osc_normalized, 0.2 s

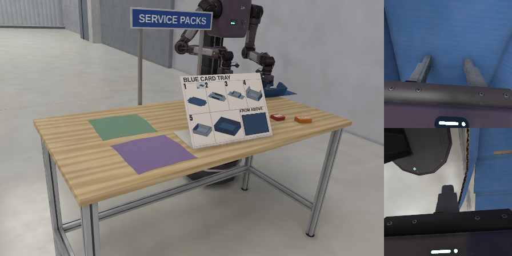R 211 -127 28, 0 0 -100, 99 -10 0, 0. L 384 92 15, 0 0 -100, -100 9 0, 60. Base. Camera 1780 -1538 533, -75 55 -37, 57 82 7

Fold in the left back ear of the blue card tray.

[0.121, -0.065, -0.004, 0.000, 0.000, 0.000, 1.00, 0.000, 0.000, 0.000, 0.000, 0.000, 0.000, -0.09, 0.000, 0.000, 0.000]
